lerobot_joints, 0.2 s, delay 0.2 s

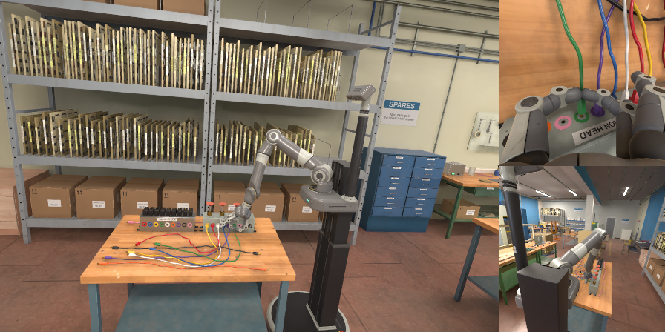R joints 36 56 24 119 37 -16 -50, 581 -85 53, 37 6 -93, 93 -10 37, 0, tips 0 -12 159, 30 95 176, 0 9 162, -30 95 176. Torso joints 978. Base. Camera 831 1587 925, -18 -95 -24, -98 16 8
{"j1.pos": 35.6, "j2.pos": 55.6, "j3.pos": 23.6, "j4.pos": 119.1, "j5.pos": 37.0, "j6.pos": -15.6, "j7.pos": -49.6, "grip.pos": 0, "thumb_x.pos": 0.0, "thumb_y.pos": -12.5, "thumb_z.pos": 159.1, "index_x.pos": 30.3, "index_y.pos": 94.7, "index_z.pos": 176.1, "middle_x.pos": 0.0, "middle_y.pos": 9.1, "middle_z.pos": 161.8, "ring_x.pos": -30.3, "ring_y.pos": 94.7, "ring_z.pos": 176.0, "t1.pos": 978.0, "forward.pos": 0.0, "left.pos": 0.0, "turn_left.pos": 0.0}

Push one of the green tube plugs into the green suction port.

{"j1.pos": 32.9, "j2.pos": 53.8, "j3.pos": 20.8, "j4.pos": 119.8, "j5.pos": 37.1, "j6.pos": -16.9, "j7.pos": -51.0, "grip.pos": 0, "thumb_x.pos": 0.0, "thumb_y.pos": 2.5, "thumb_z.pos": 149.2, "index_x.pos": 30.3, "index_y.pos": 95.1, "index_z.pos": 176.5, "middle_x.pos": 0.0, "middle_y.pos": -14.9, "middle_z.pos": 144.8, "ring_x.pos": -30.3, "ring_y.pos": 94.5, "ring_z.pos": 175.7, "t1.pos": 978.0, "forward.pos": 0.0, "left.pos": 0.0, "turn_left.pos": 0.0}
